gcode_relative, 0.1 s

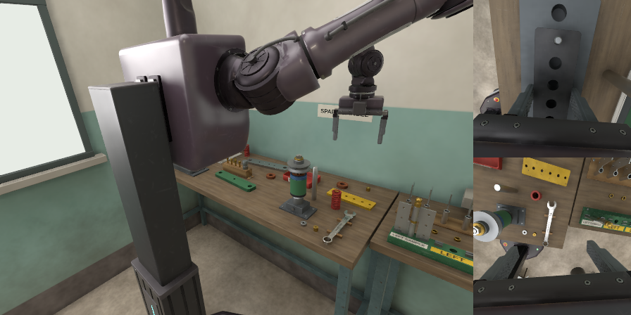R 437 -272 318, 0 0 -100, 26 -97 0, 110. L 392 651 57, -1 1 -100, 100 0 -1, 56. Base. Camera -301 -509 561, 64 67 -37, 70 -71 -8

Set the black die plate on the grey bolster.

T2 G91 G1 X-0.2 Y-0.1 Z-3.9 A0.0 B0.0 C0.0 S45.9
